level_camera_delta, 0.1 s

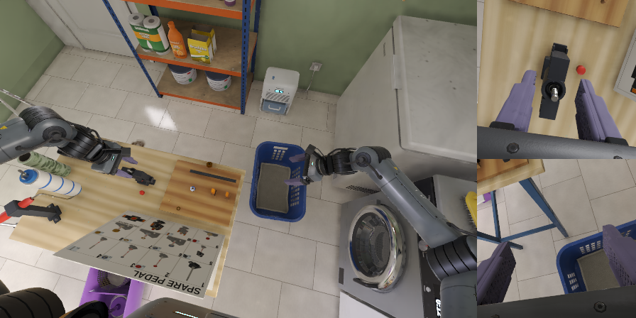R 210 750 242, -64 76 12, 30 11 95, 94. L -394 675 225, 17 99 -3, -19 0 -98, 44. Base. Camera 844, 0 93 36, 100 0 0

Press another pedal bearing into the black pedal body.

R500500499 L513496498500487499500 B500500500
